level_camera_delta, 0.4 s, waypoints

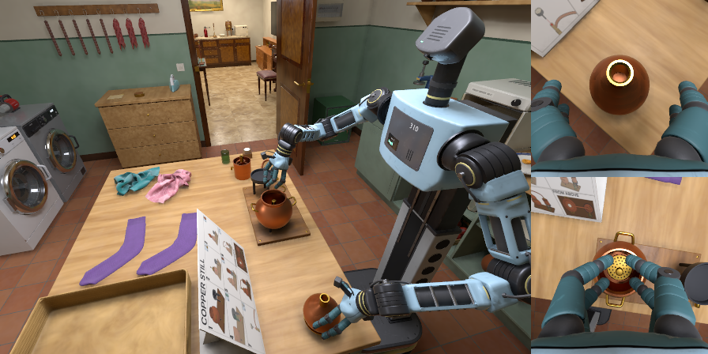R 10 611 848, -36 92 -16, -39 1 92, 14, tips 19 -15 131, 19 15 131, -19 22 131, -19 -23 131. L 185 765 403, -46 82 35, 60 0 80, 112, tips 19 81 122, 19 -80 122, -19 -80 122, -19 80 122. Base. Camera 867, -1 57 82, 100 2 0

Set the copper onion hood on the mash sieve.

R500500500501500500501t500499500i500500500m500500500r500500500 L481555516500501500500t500489505i500515507m500515507r500485507
